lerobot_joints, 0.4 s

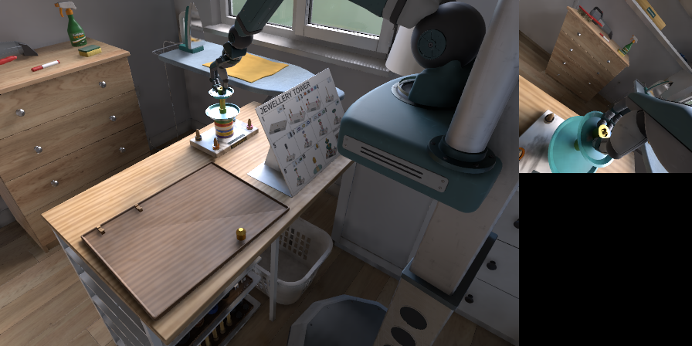R joints 5 65 70 8 -1, 770 -46 1031, -1 -1 -100, 100 -7 -1, 17, tips 14 30 124, 23 62 125, 6 63 125. Torso joints 876. Base. Camera -139 668 1534, 56 -56 -61, -71 -71 0
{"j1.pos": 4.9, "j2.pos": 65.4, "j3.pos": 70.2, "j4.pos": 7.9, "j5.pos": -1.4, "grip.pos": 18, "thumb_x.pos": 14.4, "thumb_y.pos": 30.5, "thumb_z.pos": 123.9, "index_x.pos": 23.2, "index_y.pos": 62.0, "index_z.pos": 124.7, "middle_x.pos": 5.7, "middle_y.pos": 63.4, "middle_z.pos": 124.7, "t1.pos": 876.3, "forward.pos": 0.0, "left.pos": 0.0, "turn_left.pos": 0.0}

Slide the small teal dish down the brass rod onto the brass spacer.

{"j1.pos": 4.9, "j2.pos": 65.7, "j3.pos": 70.2, "j4.pos": 7.5, "j5.pos": -1.4, "grip.pos": 2, "thumb_x.pos": 14.4, "thumb_y.pos": 42.5, "thumb_z.pos": 120.9, "index_x.pos": 23.2, "index_y.pos": 57.0, "index_z.pos": 123.7, "middle_x.pos": 5.7, "middle_y.pos": 57.4, "middle_z.pos": 122.7, "t1.pos": 876.3, "forward.pos": 0.0, "left.pos": 0.0, "turn_left.pos": 0.0}
